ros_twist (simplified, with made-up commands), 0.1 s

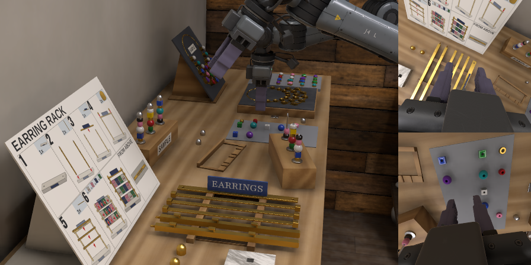R 326 -159 96, 0 1 -100, -9 -100 -1, 30. L 430 302 327, 57 8 -82, 14 -99 1, 40. Base. Camera 364 1515 655, 8 -93 -36, -100 -9 1

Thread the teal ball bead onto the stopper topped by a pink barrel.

right_twist: {linear: {x: 0.060, y: -0.152, z: -0.130}, angular: {x: -0.01, y: 0.00, z: -0.10}}
right_gripper: {position: 0.030}
left_twist: {linear: {x: 0.000, y: 0.000, z: 0.000}, angular: {x: 0.00, y: 0.00, z: 0.00}}
left_gripper: {position: 0.040}
cmd_vel: {linear: {x: 0.000, y: 0.000}, angular: {z: 0.00}}
